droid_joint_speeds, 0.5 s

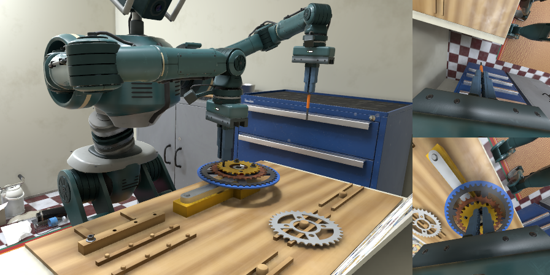R joints 96 22 -89 107 -84 91 -165, 391 -30 97, 0 0 -100, -94 35 -1, 8. L joints 144 62 -126 102 115 -99 125, 408 346 233, 0 0 -100, -100 -3 0, 4. Torso joints 321. Base. Camera 875 -647 321, -64 73 -23, 75 67 4

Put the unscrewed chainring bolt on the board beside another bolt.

[0.10, 0.59, -0.06, 0.26, 0.08, -0.01, 1.68, 1.00, 0.00, 0.00, 0.00, 0.00, 0.00, 0.00, 0.00, 1.00, 0.002, 0.000, 0.000, 0.000]
